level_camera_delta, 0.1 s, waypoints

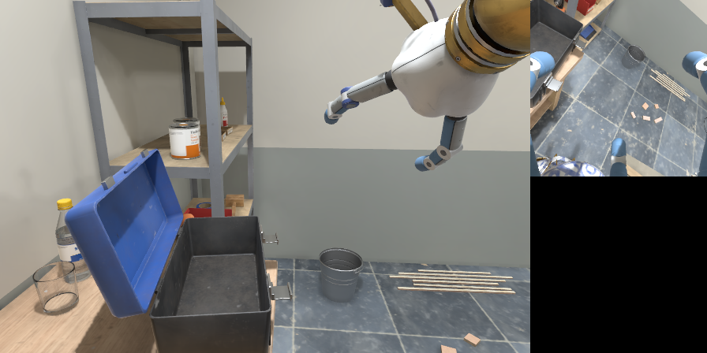R 154 44 401, -8 47 88, 100 -1 9, 126, tips 0 -71 147, 62 35 147, -62 35 147. Camera 1385, 0 30 96, 100 0 0

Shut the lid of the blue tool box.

R430510530500464469481t500510500i491495500m509495500
